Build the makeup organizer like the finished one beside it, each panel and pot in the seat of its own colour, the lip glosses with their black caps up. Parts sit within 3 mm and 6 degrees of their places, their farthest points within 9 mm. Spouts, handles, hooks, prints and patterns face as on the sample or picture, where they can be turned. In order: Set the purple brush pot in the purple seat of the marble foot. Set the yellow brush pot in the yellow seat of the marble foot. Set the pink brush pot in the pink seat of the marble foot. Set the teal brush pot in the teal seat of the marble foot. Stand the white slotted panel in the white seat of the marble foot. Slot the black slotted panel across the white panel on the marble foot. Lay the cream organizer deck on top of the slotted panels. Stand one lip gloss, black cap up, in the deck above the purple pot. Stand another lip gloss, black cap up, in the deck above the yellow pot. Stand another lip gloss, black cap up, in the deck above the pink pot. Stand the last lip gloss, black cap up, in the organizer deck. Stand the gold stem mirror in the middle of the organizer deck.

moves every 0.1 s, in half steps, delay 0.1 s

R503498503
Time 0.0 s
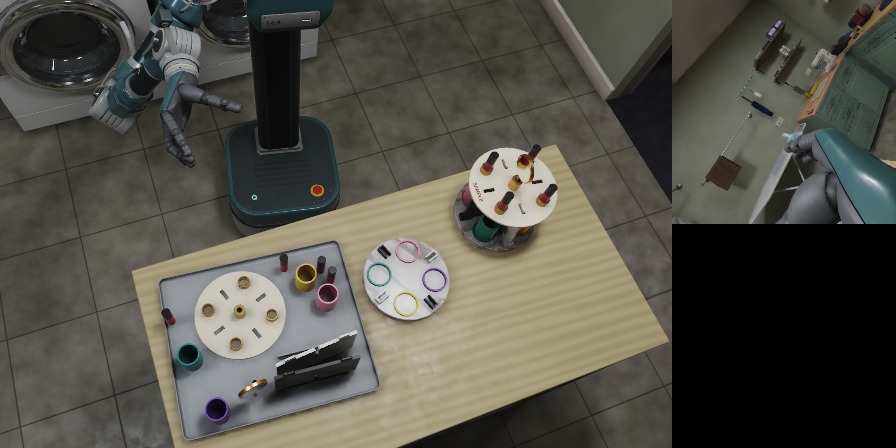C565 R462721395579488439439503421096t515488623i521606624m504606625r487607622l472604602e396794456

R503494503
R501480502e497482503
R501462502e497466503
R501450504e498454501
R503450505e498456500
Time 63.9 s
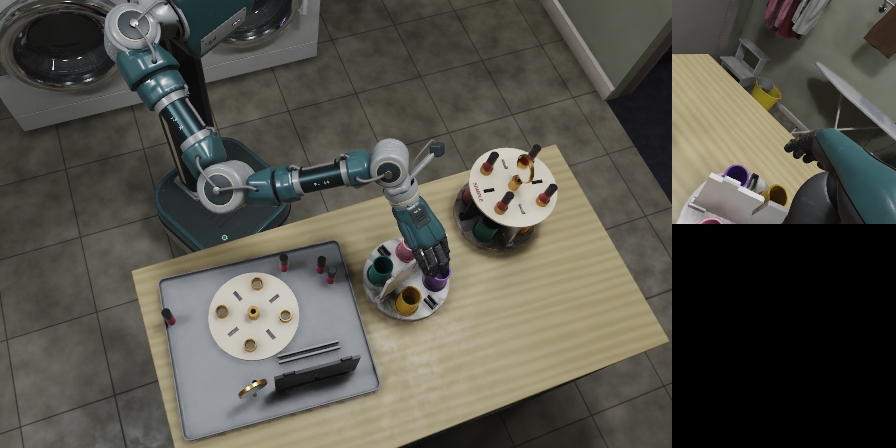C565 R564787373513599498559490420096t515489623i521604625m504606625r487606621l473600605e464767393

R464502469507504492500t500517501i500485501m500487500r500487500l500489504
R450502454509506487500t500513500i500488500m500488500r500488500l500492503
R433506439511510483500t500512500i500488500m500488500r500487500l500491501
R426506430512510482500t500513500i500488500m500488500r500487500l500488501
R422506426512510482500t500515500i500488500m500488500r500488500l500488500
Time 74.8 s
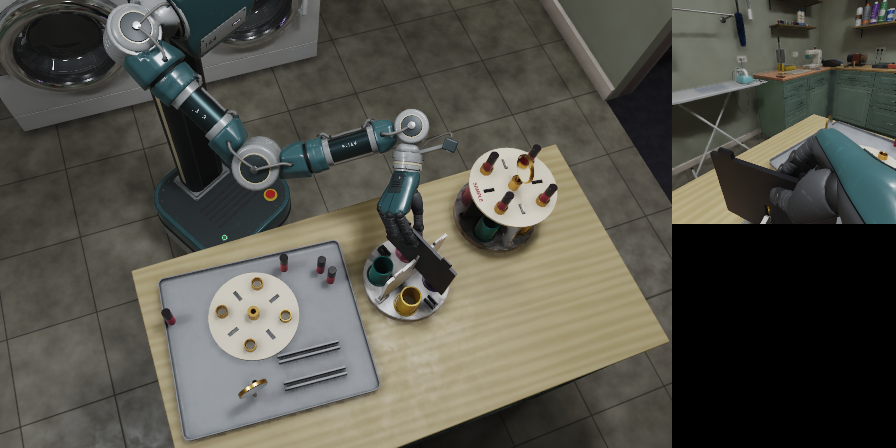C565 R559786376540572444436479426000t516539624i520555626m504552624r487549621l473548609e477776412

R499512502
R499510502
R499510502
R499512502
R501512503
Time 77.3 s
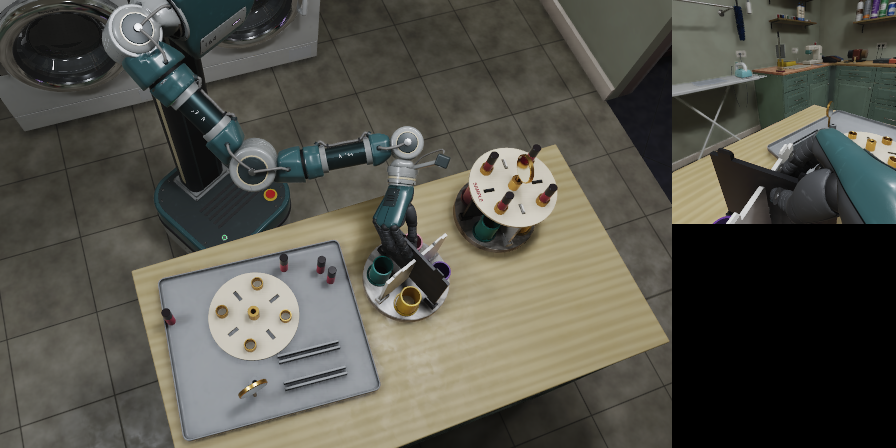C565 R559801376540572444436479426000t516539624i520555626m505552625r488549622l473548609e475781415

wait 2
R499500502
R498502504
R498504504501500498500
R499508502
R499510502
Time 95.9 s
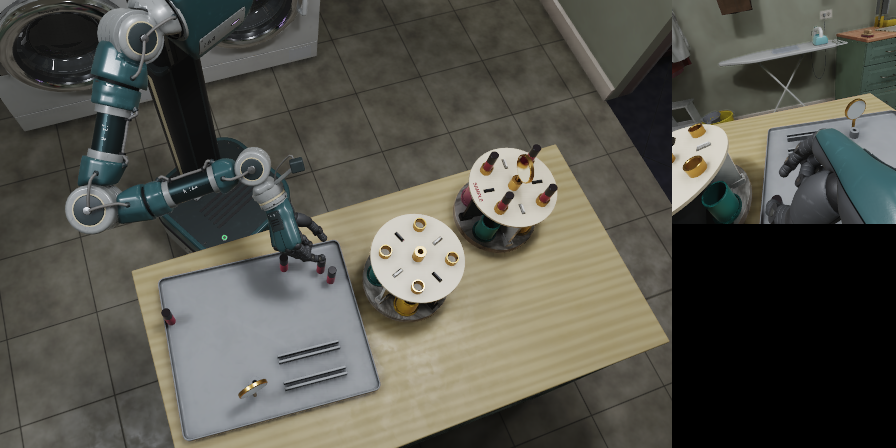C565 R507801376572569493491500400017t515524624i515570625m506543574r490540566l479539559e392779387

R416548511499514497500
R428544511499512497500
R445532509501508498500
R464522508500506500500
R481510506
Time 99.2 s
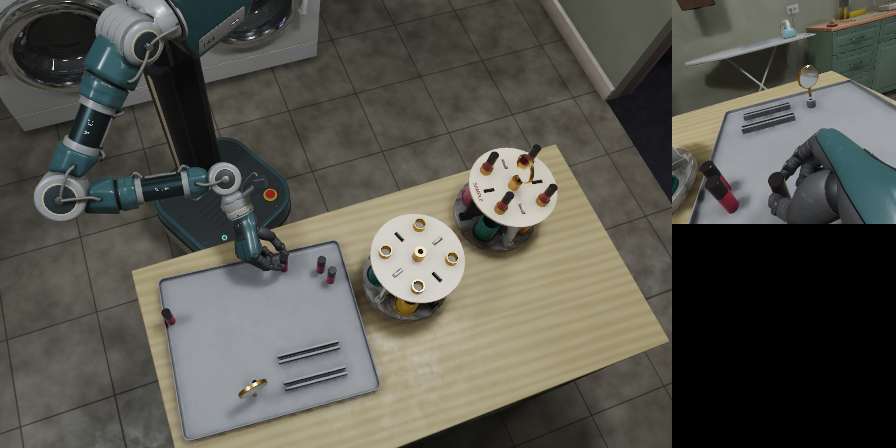C565 R491821377572568486480500402004t515533624i516561625m506544570r490540562l479539556e381780393

R505450503m500500497r500500497l500500498
R514444503
R530438500500498500500m500500497r500501497l500501498e527492480
R548434499500496500500
R567430498500496500500m500500497l500501498
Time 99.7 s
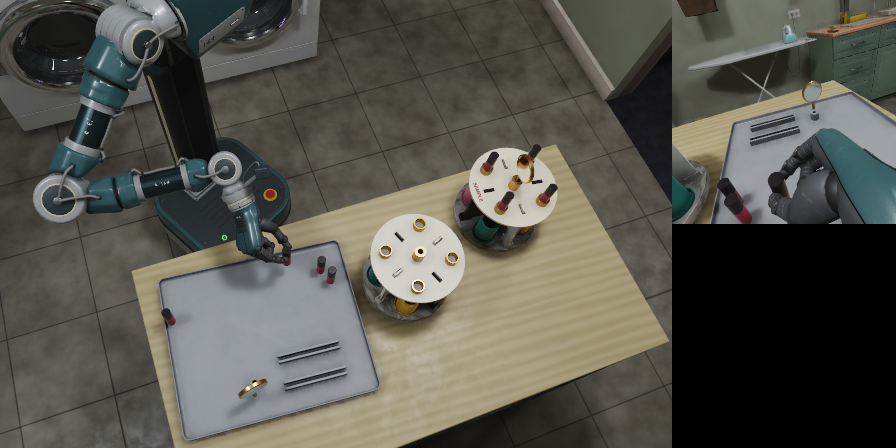C565 R495807377572568486481500402004t515533624i516561625m507544566r490540558l479540553e387779389

R579428497500496500500
R584428496500496500500m500501498r499501499l500501499
R584428496500496500500e596500482
R584426496500496500500e598490483
R584426496500496500500t502513496r500502499e599484486
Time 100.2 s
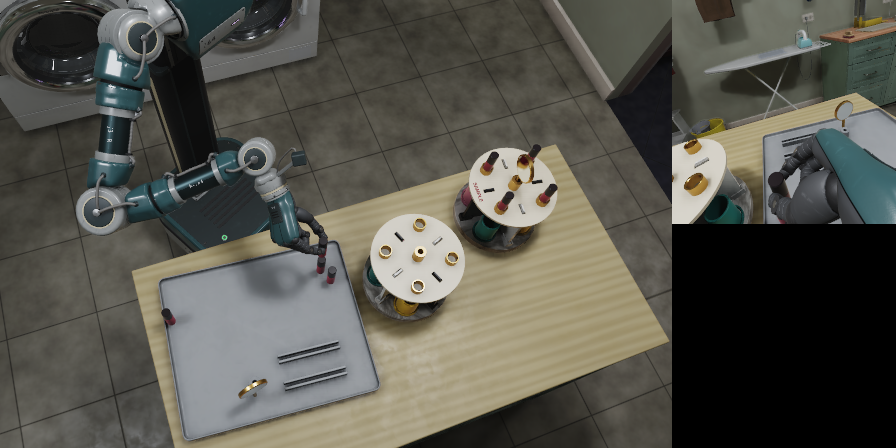C565 R516789375572568489484501401005t515533624i516561625m507545563r490541556l478541551e412781385

R586432497500496500500e598482492
R589438496498496499500e595480497
R593450496498494499500e594478503
R599464497e591478508
R605478496500494500500
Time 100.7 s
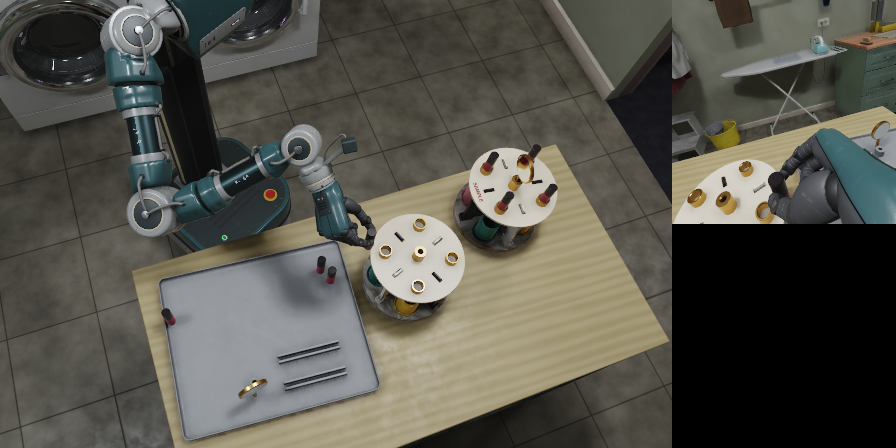C565 R540774373573568492489500401005t516533624i516561625m507545563r490543556l478542551e437776385

R609488496500494500500
R610494494498494499500
R608494495499496497500e582472529
R599502494499496497500e573470528
R583512497
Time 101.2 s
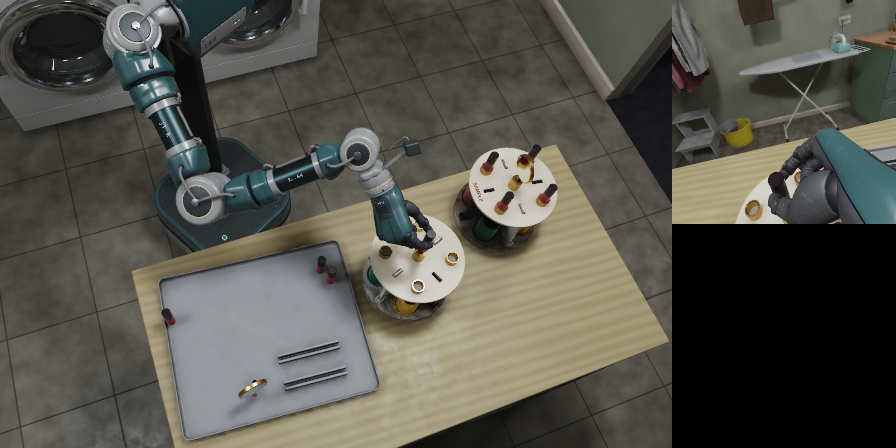C565 R568772371573568496494501400005t516533624i516561625m507545563r490543556l478542551e460769392

R558524498498498499500
R535530499500498500500
R514528499
R504520502
hold
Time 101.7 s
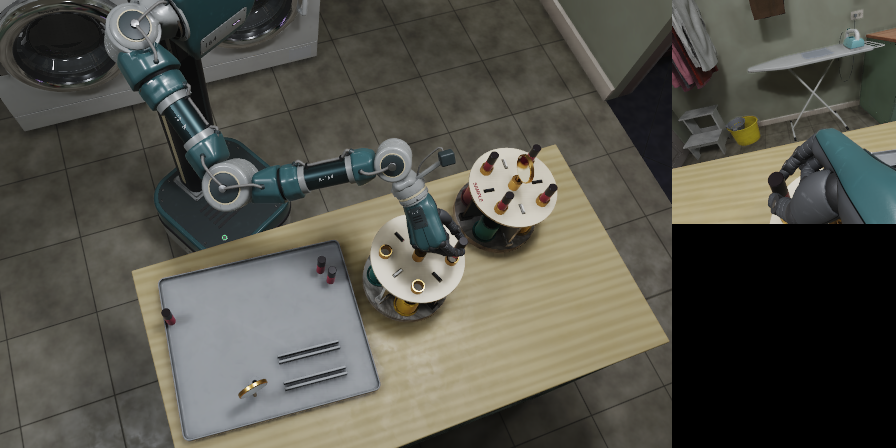C565 R580778370573568497495501400005t516533624i516561625m507545563r490543556l478542551e465769396

R498502504
hold
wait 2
R498502504
R498504504
R500506504
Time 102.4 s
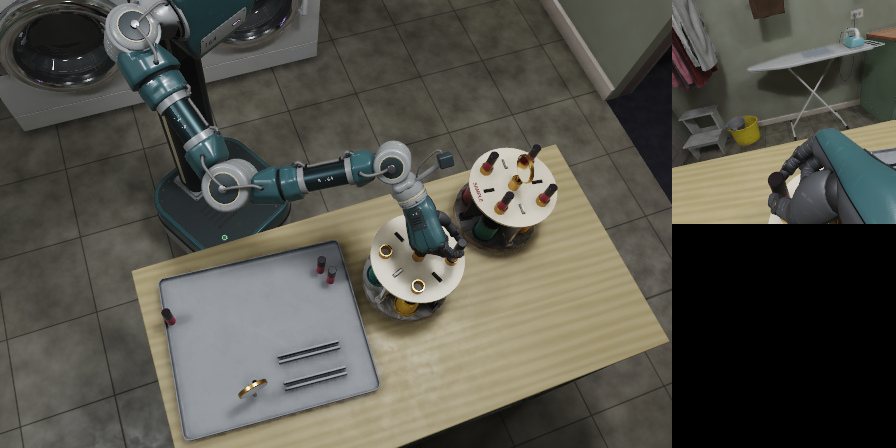C565 R579779370573568497495501400005t516533624i516561625m507545563r490543556l478542551e465770396

R501506503498500499500
R500508504
R498510504
R498510504
R499510502
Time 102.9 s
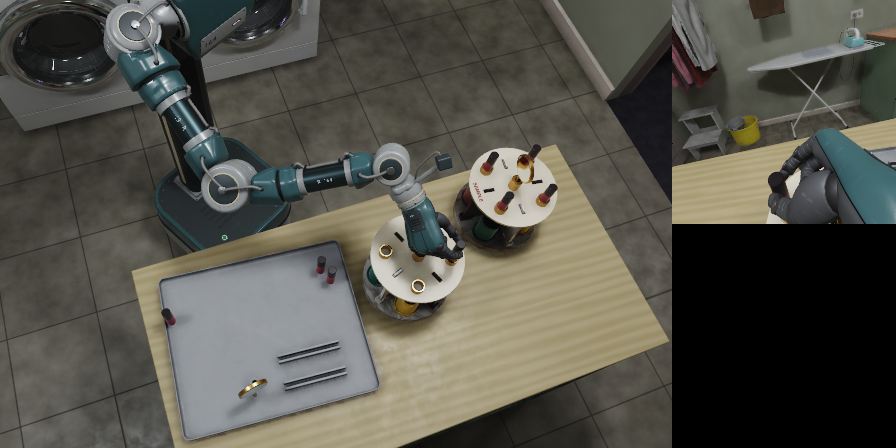C565 R579782371573568497495500400005t516533624i516561625m507545563r490543556l478542551e465771397

R501510503
R501510503
R500510504
R498508504
R499508502
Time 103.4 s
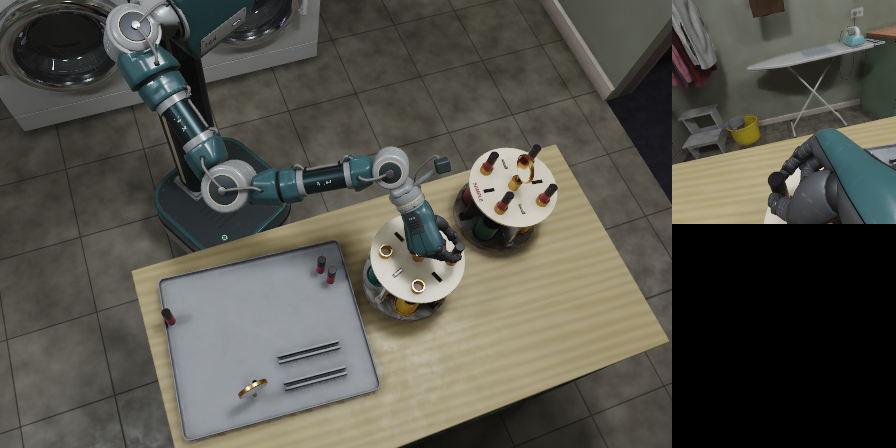C565 R579785371573568497495500400005t516533624i516561625m507545563r490543556l478542551e464772397

R499508502
R501508503
hold
R498502504499500502500
hold
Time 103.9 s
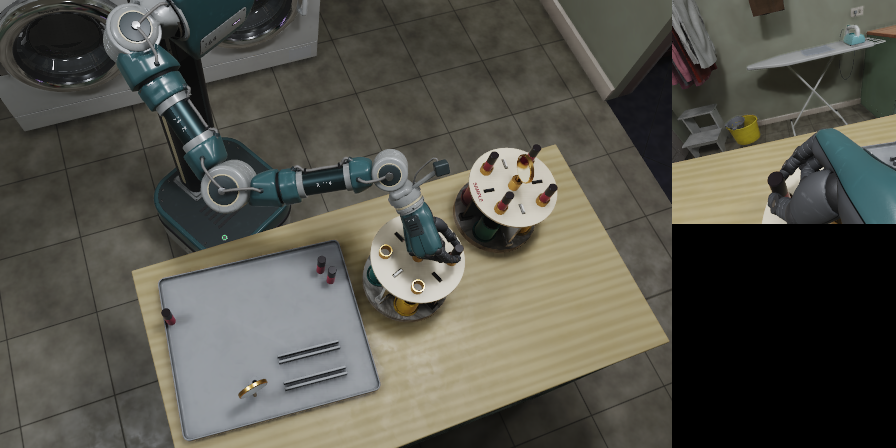C565 R579786371574568497495500400005t516533624i516561625m507545563r490543556l478542551e464773397

R499502502
hold
Rt501510497i501490497
R499498502t500503499i500497499
R498496504t500499500i500501500
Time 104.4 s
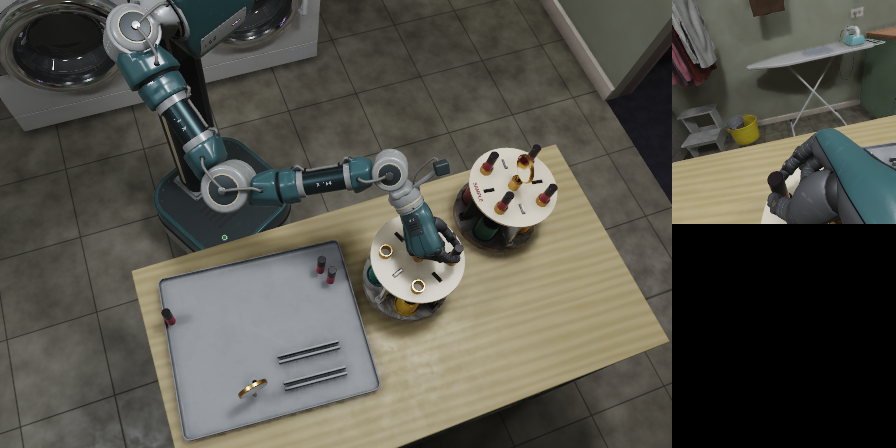C565 R579786371573568496495500400005t517533624i516561625m507545563r490543556l478542551e464773397

Rt500499500i500501500
Rt500498500i500502500
R499498502t500498500i500502500
Rt500494500i500506500m500500502r500499501l500499501
Rt499494500m500499506r500499502l500499504
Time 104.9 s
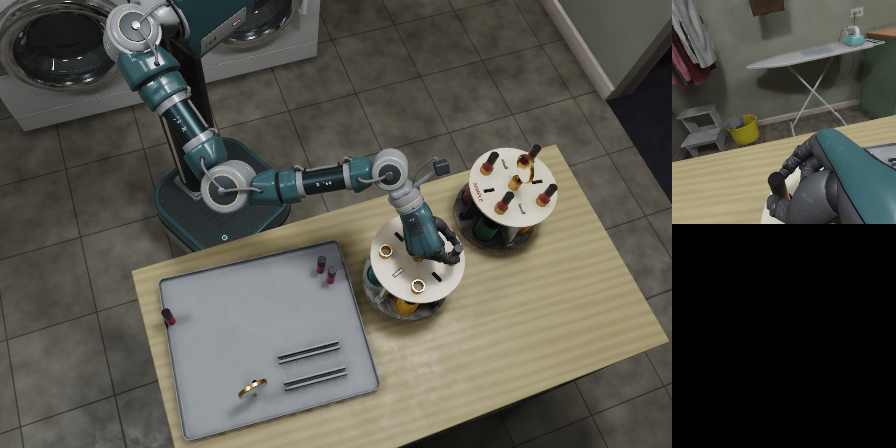C565 R579786370573568496495500400010t516530624i516564625m507545563r490543556l478542551e464773397

Rt499495500i499505500r500498506l500499503
Rm500500506r500499504l501499506
R498496504m500500506r500497504l501499504
R496492503m500500502r500499505l501499504
R494488503m500500502
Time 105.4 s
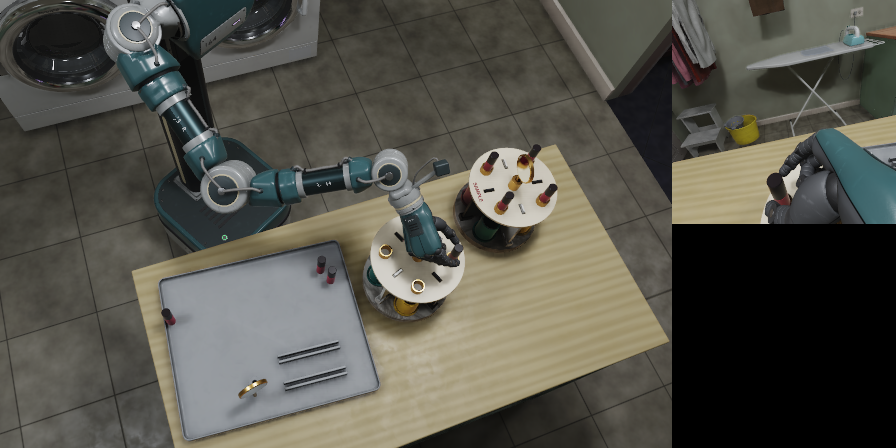C565 R579786370573568496495500400018t515524624i515570626m507544572r490540562l479539557e464773397

R488478505m500500502e492490489
R478472506l500500501
R460474506500504500500r500500501
R440486506500508500500
R421500507500514500500
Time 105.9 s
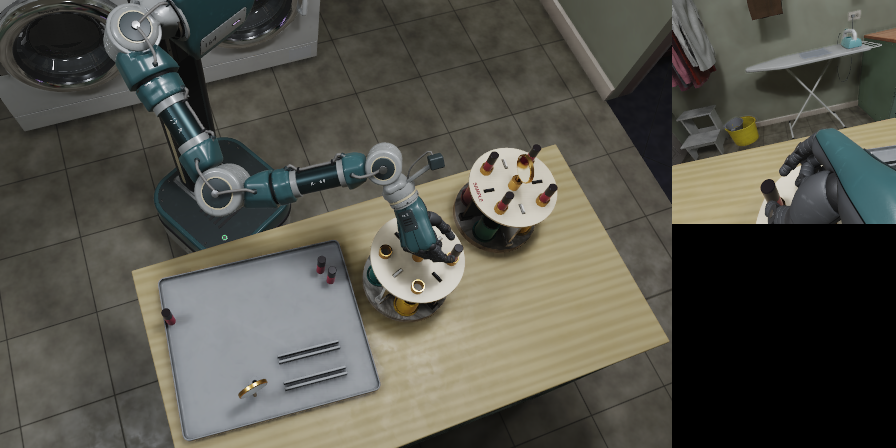C565 R573780371573568495494500400018t515524624i515570626m507543574r490540566l479539559e458773393

R405512507500518500500
R397522510500518500500e430532482
R392524510500520500500e425528482
R392526510500520500500e425528487
R392528510500520500500e424528493
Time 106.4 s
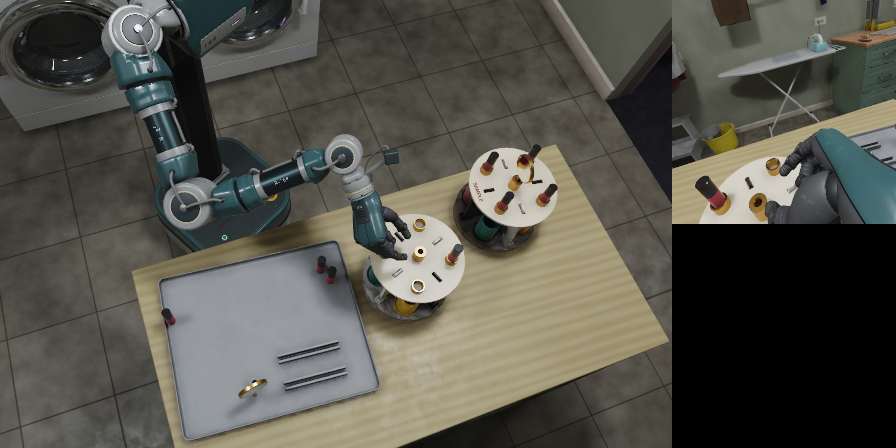C565 R547784372572568484478500402018t515524624i515570626m507544574r490540566l479539560e440781389

R392528510500520500500e423524495
R392526510500520500500
R392526510500520500500
R391526509499520502500
R391528507499520502500e418506501
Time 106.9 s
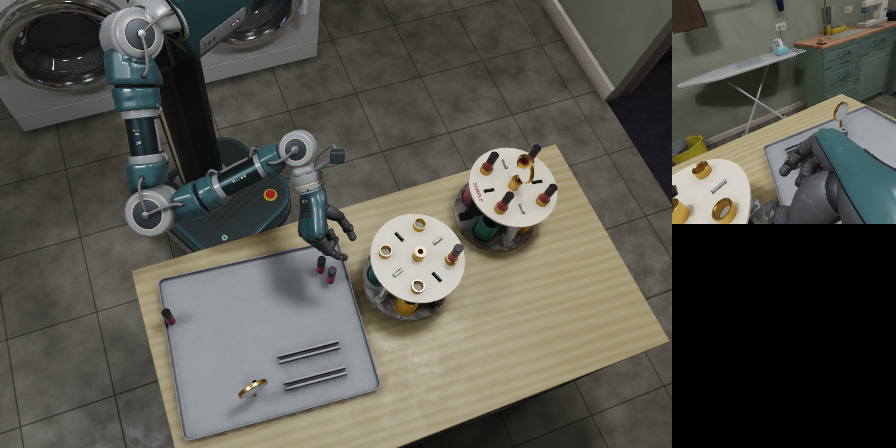C565 R519791373568567472461500408018t515524624i515570626m507544574r490540566l479539560e420787389

R394528502500520500500e416498500
R396526494500520500500e412494502
R396526487500522500500e409488505
R396526478500522500500e407476504
R400524471500520500500
